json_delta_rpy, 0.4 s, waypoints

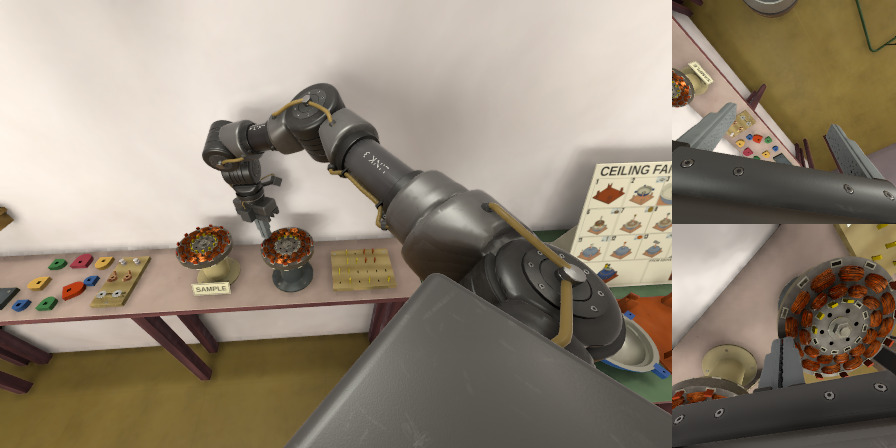R 623 -300 161, -11 -4 -99, -95 -30 12, 2. L 583 246 497, 0 0 -100, 0 100 0, 110. Base. Head -46 43. Camera 108 -60 693, 51 -53 -68, -72 -69 0

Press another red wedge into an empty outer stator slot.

{"right": {"position": {"x": -0.5, "y": -0.5, "z": 1.8}, "rotation": {"roll": -0.1, "pitch": 0.1, "yaw": 0.0}, "grip": 0.15}, "left": {"position": {"x": -0.3, "y": -0.5, "z": 0.6}}, "base": {"forward": -0.3, "left": 0.0, "turn_left": 0.0}}
